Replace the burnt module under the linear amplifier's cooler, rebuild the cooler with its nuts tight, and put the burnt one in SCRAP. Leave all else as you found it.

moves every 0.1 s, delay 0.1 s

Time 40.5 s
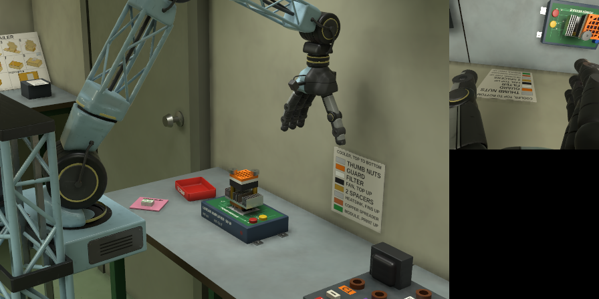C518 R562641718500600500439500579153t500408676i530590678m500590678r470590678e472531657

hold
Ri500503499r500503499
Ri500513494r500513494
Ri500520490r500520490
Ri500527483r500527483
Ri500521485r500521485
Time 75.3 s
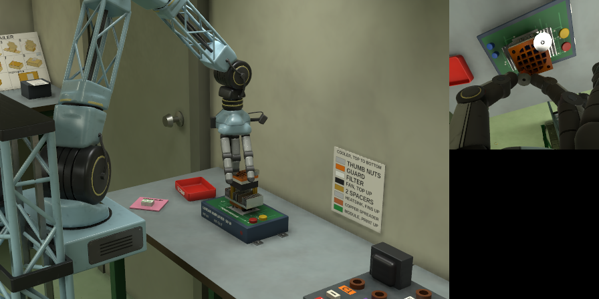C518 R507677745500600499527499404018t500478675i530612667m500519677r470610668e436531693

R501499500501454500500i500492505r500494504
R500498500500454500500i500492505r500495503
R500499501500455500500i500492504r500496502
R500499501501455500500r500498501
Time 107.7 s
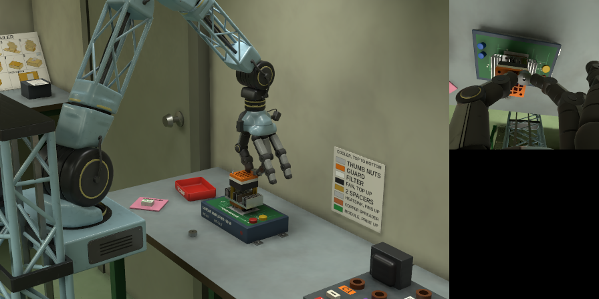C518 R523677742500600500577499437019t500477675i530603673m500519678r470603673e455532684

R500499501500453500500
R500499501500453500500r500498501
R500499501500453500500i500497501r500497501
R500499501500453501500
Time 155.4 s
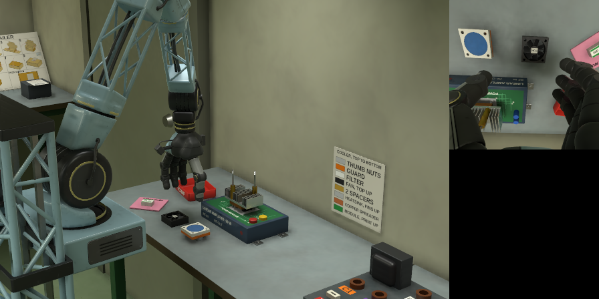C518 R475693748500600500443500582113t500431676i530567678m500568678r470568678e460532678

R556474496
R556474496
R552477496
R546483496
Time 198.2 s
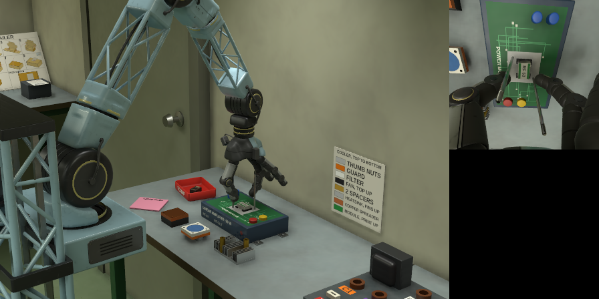C518 R515693743501600500582499557039t500467676i530622660m500528678r470625657e464535682

R500456500
R500463500
R501473500499500501500
R500483500
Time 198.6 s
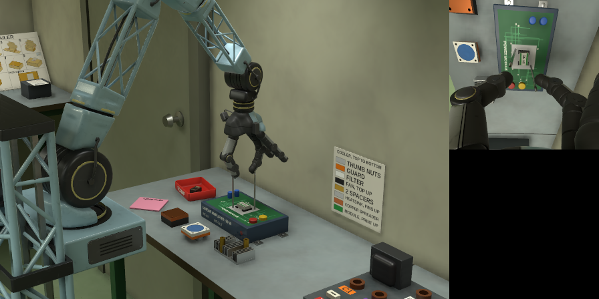C518 R515676743501600501582499557036t500469676i530622660m500528678r470625657e458530676

R500492500
hold
hold
hold
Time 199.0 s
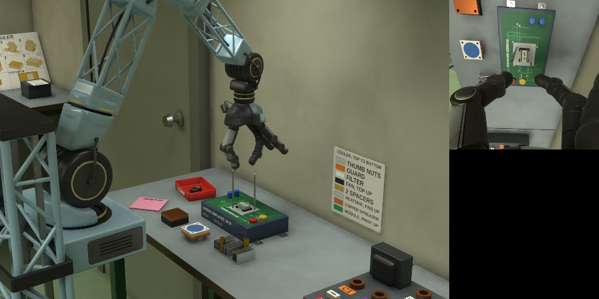C518 R515671743500600500582500557036t500469676i530622660m500528678r470625657e457529674

R500500500t500497501i500503497m500503501r500498501
Rt500482505i500495504m500518505r500491507
Rt500460506i500487510m500534505r500480514
Rt500447500i500479513m500550500r500473517
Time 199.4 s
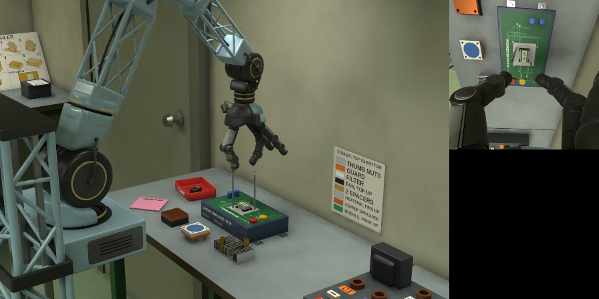C518 R515671744500600500582500557057t500460679i530617664m500540681r470619662e457529674

Ri500477512m500544496r500476514
Rm500528495
Rt500486496r500493503
Rt500492497
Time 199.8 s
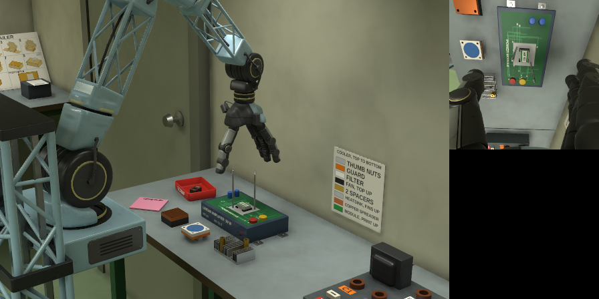C518 R515671743500600500582500557152t500414679i530591679m500589679r470593678e457529674

hold
R497502500500498500500t500502499i500496500m500497500r500496500
R492505501500493500500t500505499i500493500m500493500r500493500
R484510501500486500500t500509499i500491499m500491499r500491499
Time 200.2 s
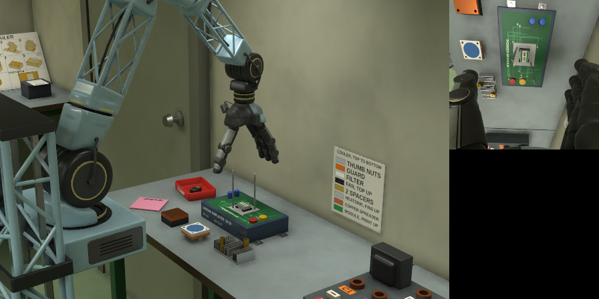C518 R514672744500600500581500559153t500410677i530588679m500588679r470588679e457529674

R475516502500478500500t500510499i500490499m500490499r500491499
R466522503500470500500t500509499i500490499m500490499r500490499
R457527504500463500500t500507500i500490500m500490500r500490500
R451531504500458500500t500506500i500490500m500490500r500490500
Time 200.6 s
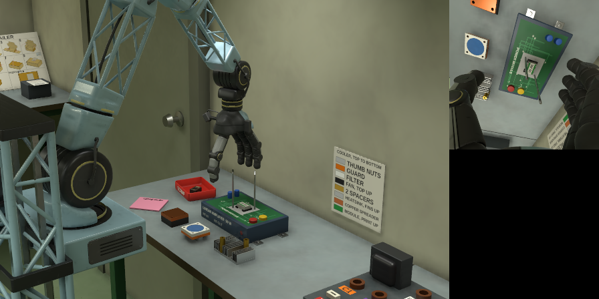C518 R504679745500600500559500581132t500421676i530576678m500576678r470576678e457529675

R448533505500455500500t500507500i500490500m500490500r500489500
R449533505500455500500t500507499i500489500m500489500r500489500
R451532504500457500500t500508499i500489500m500489500r500489500
R456527504501462500500t500508499i500489500m500489500r500489500
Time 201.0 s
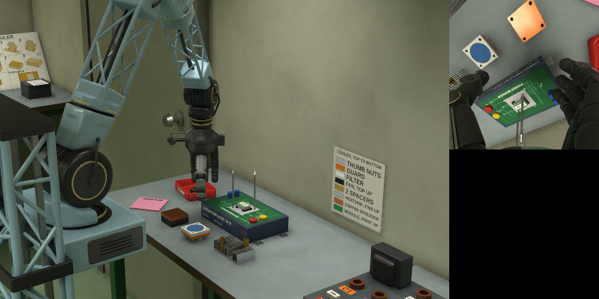C518 R480695747501600499488501599109t500430676i530562678m500561678r470561678e458533682

R463522503501469501500t500509500i500489500m500489500r500489500
R473517502500477501500t500509500i500494500m500495500r500495500
R482512501500485500500t500510500i500495500m500495500r500496500
R490507501500492500500t500511500
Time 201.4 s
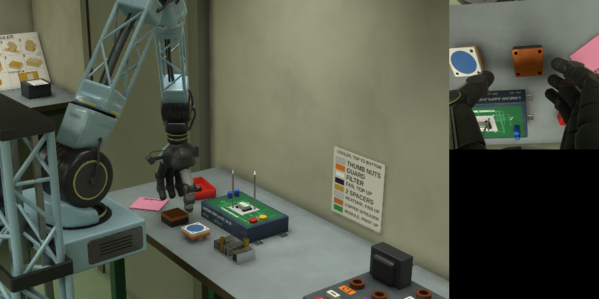C518 R465704748500600500447500585089t500439676i530551678m500551678r470551678e459536688

Rt500500501m500498500
R500500500500499501500t500506500i500495500m500495500r500494500
Rt500503500i500500501m500499500r500499500
Rt500504500i500501500m500501500
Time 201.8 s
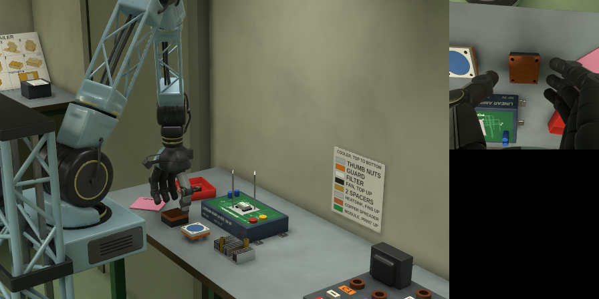C518 R463705748500600500442500582078t500446676i530547678m500547678r470547678e460536688

R500503500t500503500i500502500m500502500
R500509500t500502500
R500514500500499500500
R500516501
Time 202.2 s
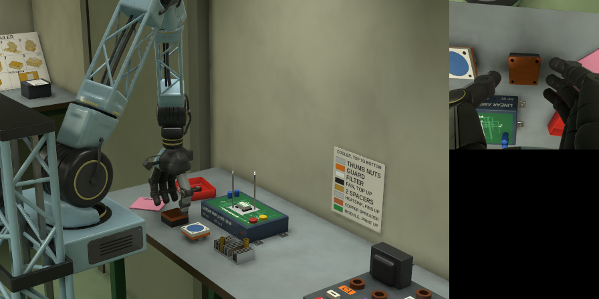C518 R463707748500600500443500582077t500449676i530548678m500548678r470548678e460537689

R501514500t500503500i500496500m500496500r500497500
R500511500t500507500i500493500m500493500r500493500
R500506500t500510500i500490500m500490500r500490500
R500502499t500511500i500489500m500489500r500489500
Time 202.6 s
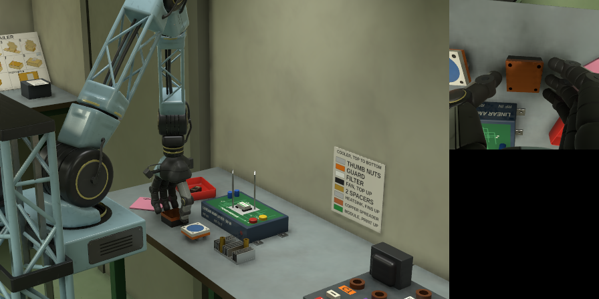C518 R463713748500600500442500581071t500451676i530545678m500545678r470546678e462541694

Rt500507500i500495500m500499500r500495500
Rt500506499m500498500
Rt500514497i500494499m500493499r500494499
Rt500523494i500489498m500488498r500489498
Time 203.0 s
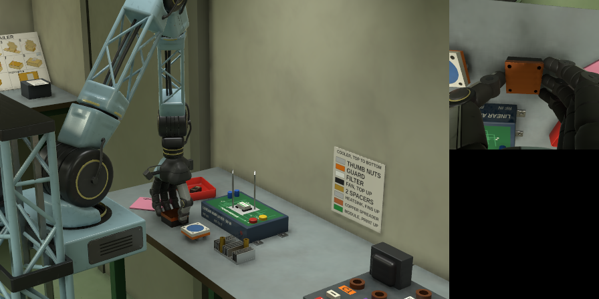C518 R463714748500600500442500581057t500459676i530539678m500539678r470538678e462541695

Rt500523493i500487497m500488497r500488497
Rt500525493i500485497m500486497r500486497
Rm500485497
Rr500486497
hold
R500496500
R500491500
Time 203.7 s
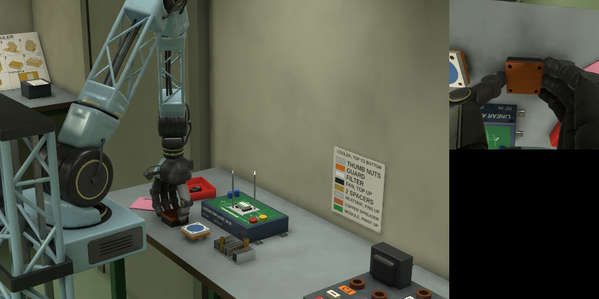C518 R463714748500600500442500581054t500460675i530538678m500538678r470538678e462541695

R500483500
R500476500
R500466500
R501456499
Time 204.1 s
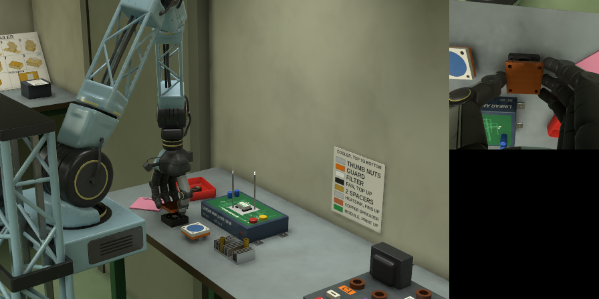C518 R463705748500600500442500581054t500460675i530538678m500538678r470538678e460538690

R506451499
R514452499500500500500
R527459498
R540468497
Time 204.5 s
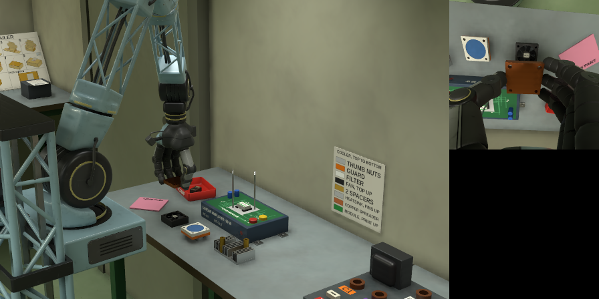C518 R469683748500600500442500581054t500460675i530538678m500538678r470538678e454527671

R550476497500501500500
R557482497
R559484496
R558485496
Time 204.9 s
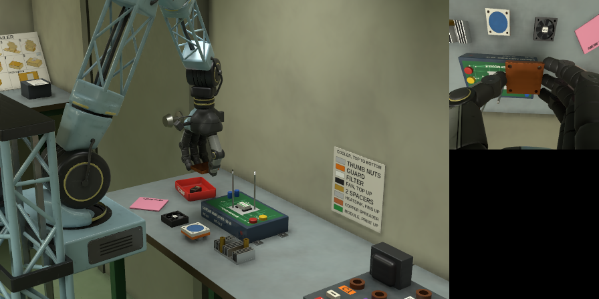C518 R493674746500600500442499582054t500460675i530538678m500538678r470538678e460528666

R552486497
R544488497500501499500
R534490498
R523493498
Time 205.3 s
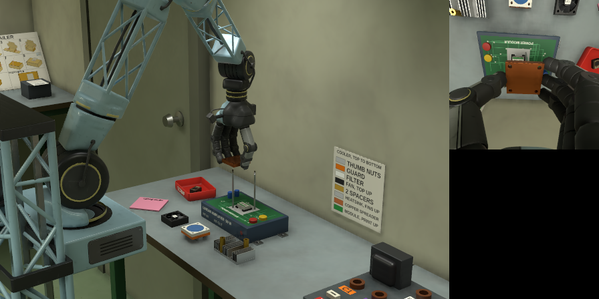C518 R513669745500600500443499582054t500460675i530538678m500538678r470538678e467530664

R513496499
R505498500
hold
hold
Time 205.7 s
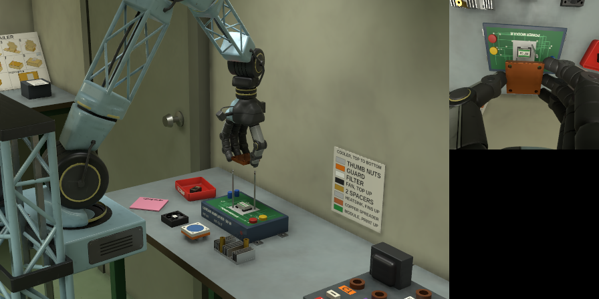C518 R516669745500600500443500582054t500460675i530538678m500538678r470538678e468531664

hold
R498505498
R496512497
R497515498
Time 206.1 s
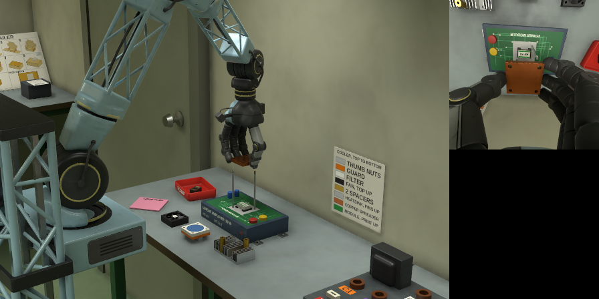C518 R515671744500600500443500582054t500460675i530538678m500538678r470538678e469531664

R499514500500501500500
R500511500
R500509499
R500508499
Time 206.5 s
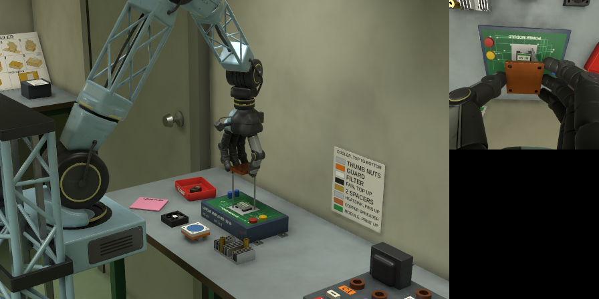C518 R515677744500600500444500583054t500460675i530538678m500538678r470538678e471533666

R500508500
hold
hold
hold
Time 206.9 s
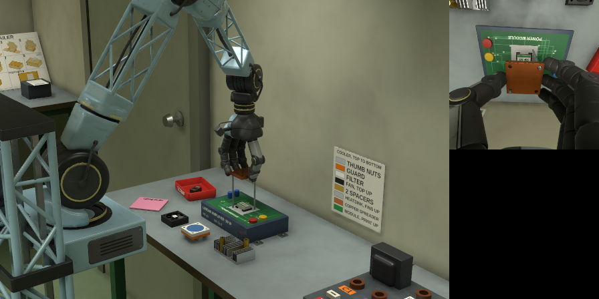C518 R515679744500600500444500583054t500460675i530538678m500538678r470538678e472534667

R500499500
R500501500
R500507500
R500514500
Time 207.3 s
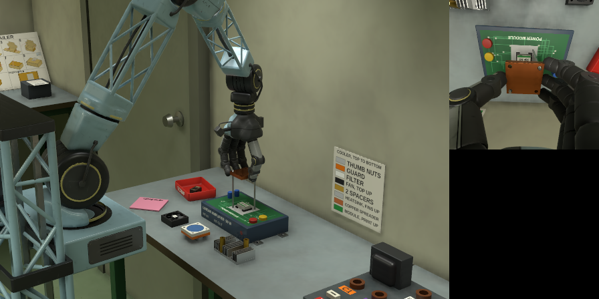C518 R515681744500600500444500583054t500460675i530538678m500538678r470538678e473535668

R500522500
R500528500
R500530499
R500530500
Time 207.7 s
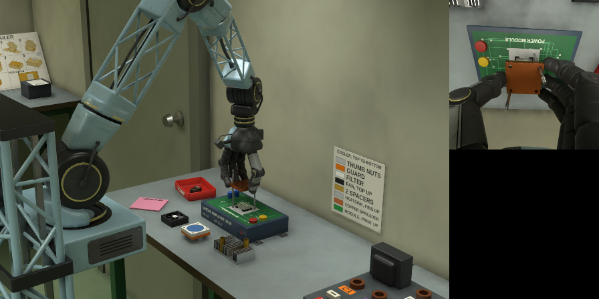C518 R515693744500600500444500583054t500460675i530538678m500538678r470538678e478539672

R499524500
R500518500
R500512500
R500508500
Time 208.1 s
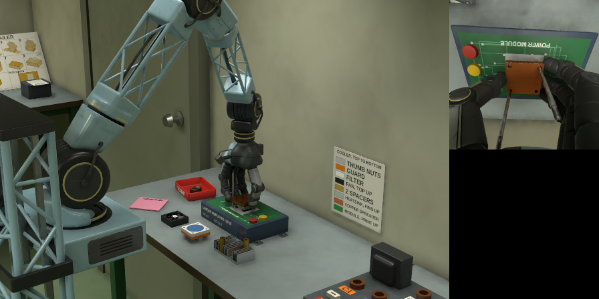C518 R515701744500600500444500583054t500460675i530538678m500538678r470538678e482543676

hold
hold
hold
R500500500t500518496i500489498m500489498r500489498
Rt500506499i500496499m500496499r500496499
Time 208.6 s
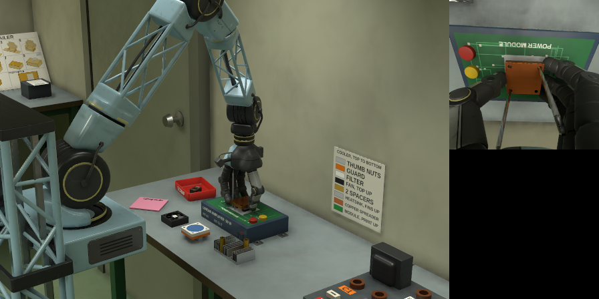C518 R515703744500600500444500583054t500460675i530538678m500538678r470538678e482544677

Rt500499500i500501500m500501500r500501500
hold
Ri500501500m500501500r500501500
Rt500500499i500501500m500501500r500501500
Rt500498500i500503500m500503500r500503500
Rt500493500i500507500m500507500r500507500
Rt500490500i500509500m500508500r500508500
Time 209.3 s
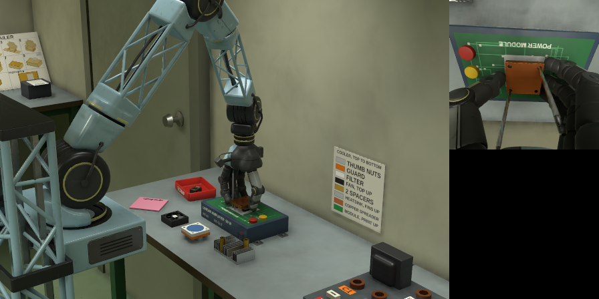C518 R515703744500600500444500583061t500457675i530541678m500541678r470541678e482544677

Rt500493500i500506500
Ri500503500
hold
hold
hold
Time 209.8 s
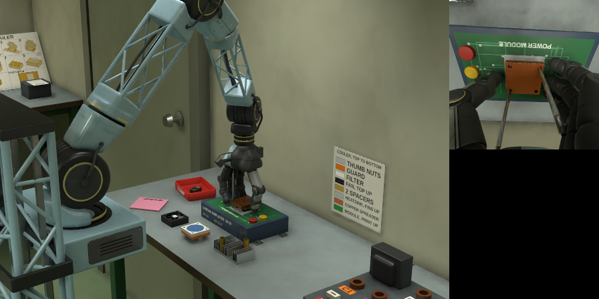C518 R515703744500600500444500583075t500449676i530548678m500548678r470548678e482544677

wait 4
R500494500t500497500i500504500m500504500r500504500
R500487499t500493500i500507500m500507500r500507500
R500479499t500490500i500510500m500510500r500510500
R499472500t500489500i500511500m500511500r500511500
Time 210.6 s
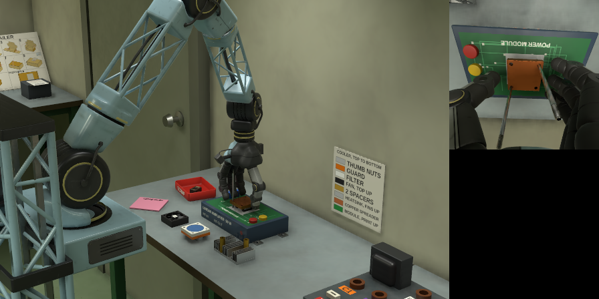C518 R515698744500600500444500583087t500444676i530554678m500554678r470554678e480541674

R500461500t500488500i500511500m500511500r500511500
R500454497t500488500i500511500m500511500r500511500e483482477
R498456490t500488500i500511500m500511500r500511500e481482476
R497465481t500491500i500508500m500508500r500509500
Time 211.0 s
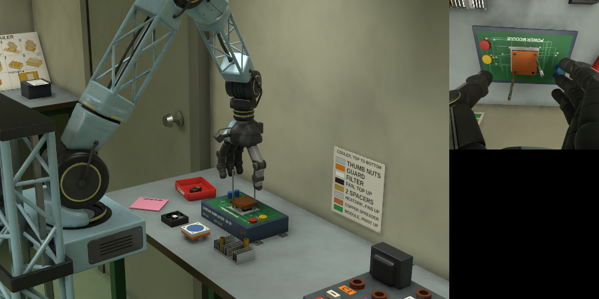C518 R515679742501600501444500583115t500430676i530568678m500568678r470568678e472533665

R495479469r500505500
R494492458
R493503448499499501500
R491509443
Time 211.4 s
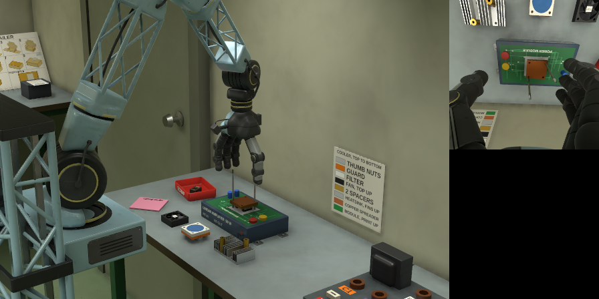C518 R512674725500600501443500582123t500426676i530572678m500572678r470576678e463527655

R491513442
R492517442
R493527451
R494536461
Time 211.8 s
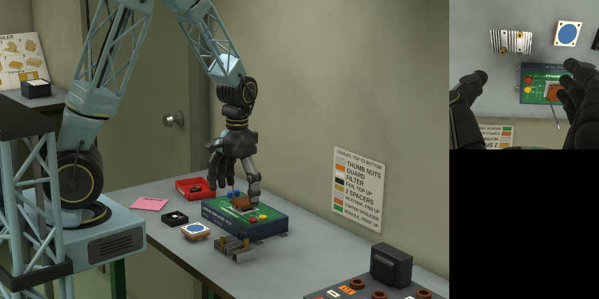C518 R509681703500600501443499582124t500425676i530572678m500572678r470574678e458524648

R496540474
R497538486
R498529495
R500519499
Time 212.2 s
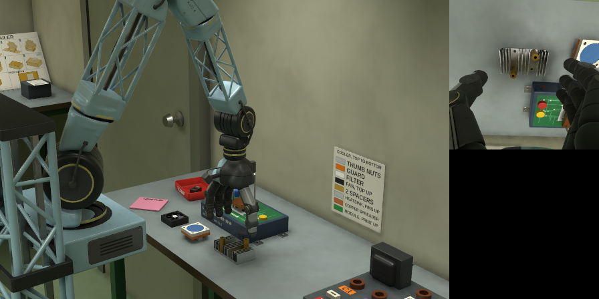C518 R507699693499600500443500582124t500425676i530572678m500572678r470573678e469529649

R500509500
hold
hold
hold
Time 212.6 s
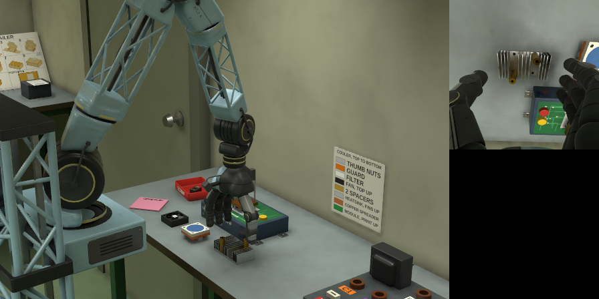C518 R507701693500600500443500582124t500425676i530572678m500572678r470573678e471530651

R500506500
R500513500
R500521500
R500524500
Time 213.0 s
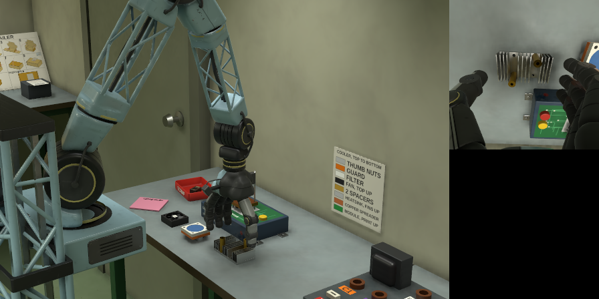C518 R507705693500600500443500582124t500425676i530572678m500572678r470573678e473531653

R500522500
R500518500t500503500i500499500m500499500r500498500
R500513500t500507500i500496500m500495500r500495500
R500508500t500510500i500492500m500492500r500492500
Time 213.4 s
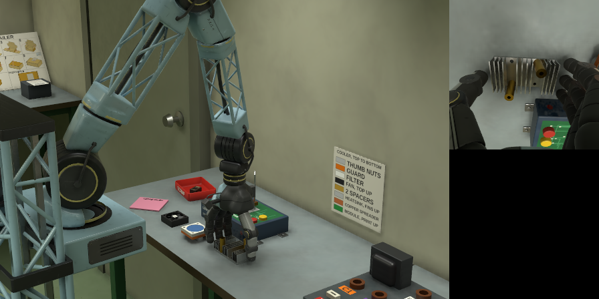C518 R507715693500600500443500582120t500428676i530571678m500571678r470571678e481537660

Rt500510500i500490500m500490500r500490500
R500501500i500489500m500490500r500489500
R500500500t500494500i500496500m500500499r500495500
Rt500499501i500499500m500499500r500498500
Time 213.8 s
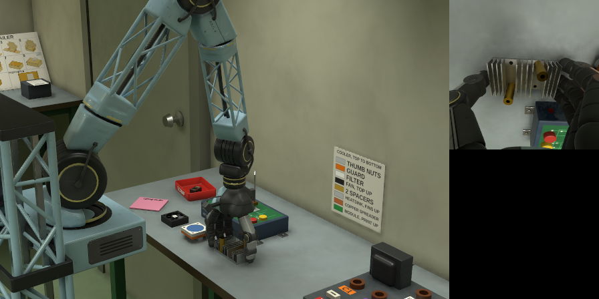C518 R507716693500600500443500582108t500432676i530563678m500563678r470562678e482538661

Rt500512502i500496501m500495501r500495501
Rt500523501i500489501m500488501r500489501
Rt500524500i500487500m500487500r500487500
Rt500527499i500484500m500484500r500483500
hold
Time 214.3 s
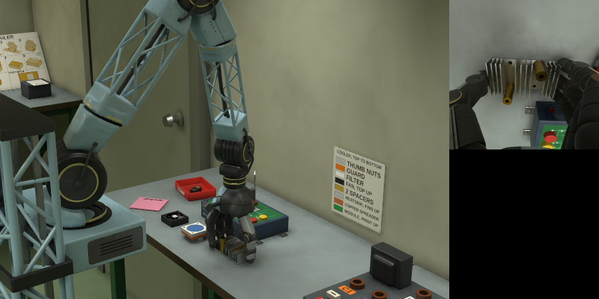C518 R507716693500600500443500582104t500434677i530561679m500561678r470561678e482538661

hold
R500494500
R500487500
R500479499
R500472500
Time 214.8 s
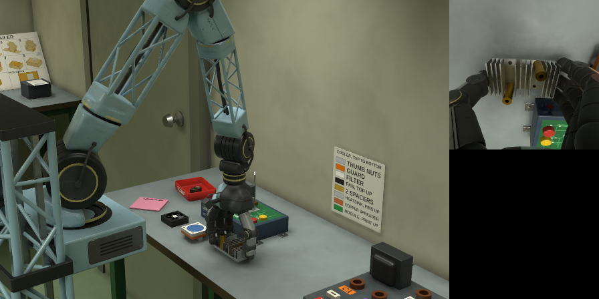C518 R507711693500600500443500582104t500434677i530561679m500561678r470561678e478535657

R500461500
R500452500
R500445502
R502443507
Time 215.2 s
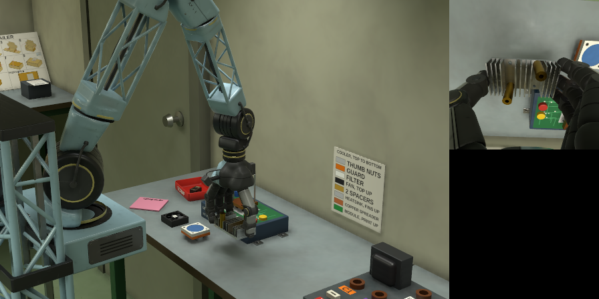C518 R507691694500600500443500582104t500434677i530561679m500561678r470561678e462525646

R504447518
R505455529
R508466543
R509476552
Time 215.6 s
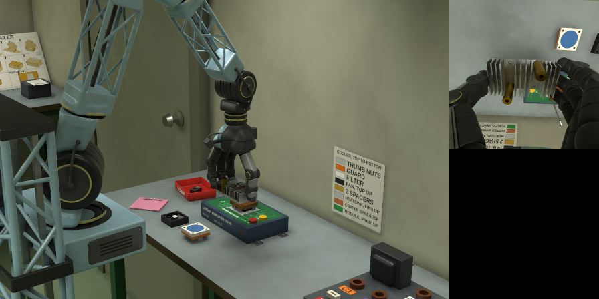C518 R509671706500600500443500582104t500434677i530561679m500561678r470561678e452521645

R510483557
R511487558
R510489555
R509491550
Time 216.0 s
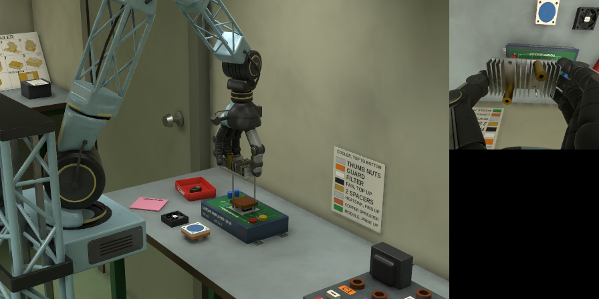C518 R514665730500600499443500582104t500434677i530561679m500561678r470561678e461526654

R506493540
R505496530
R503502517
R502506508
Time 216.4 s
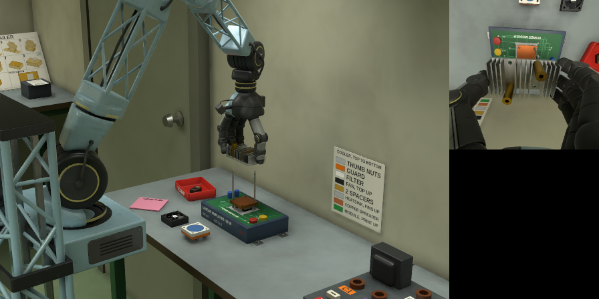C518 R516664744500600499443500582104t500434677i530561679m500561678r470561678e467530661

R500505503
hold
hold
hold
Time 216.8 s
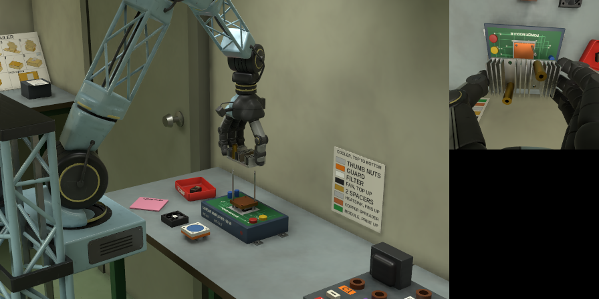C518 R516666745500600500443500582104t500434677i530561679m500561678r470561678e468531662

hold
R498505499
R496511498
R496515498
